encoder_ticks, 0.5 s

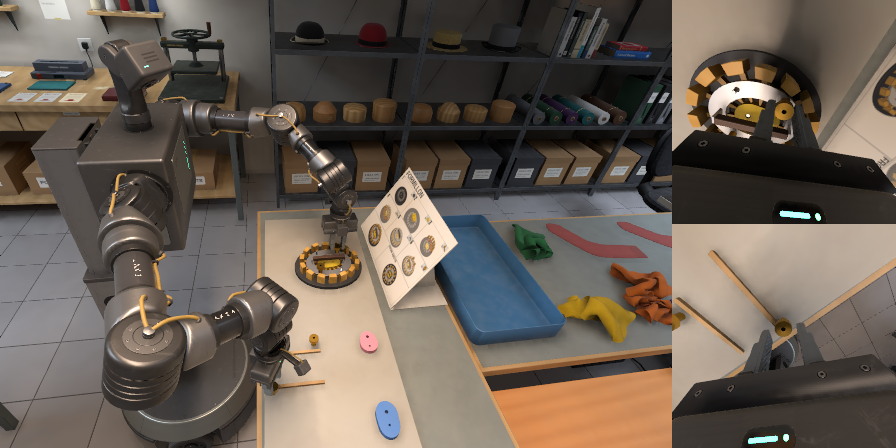R joints 113 80 -131 125 -73 -7 -19, 333 -490 66, 0 0 -100, -48 -88 0, 35. L joints 97 -16 -125 56 -62 26 77, 584 -40 73, 0 -1 -100, 100 3 0, 24. Torso joints 741. Base. Camera 328 -964 904, 20 77 -61, 98 -20 7
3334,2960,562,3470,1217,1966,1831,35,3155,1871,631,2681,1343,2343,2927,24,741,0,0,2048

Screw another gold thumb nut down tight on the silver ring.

3332,2958,560,3469,1221,1964,1831,35,3155,1865,618,2675,1350,2354,2191,14,743,0,0,2048
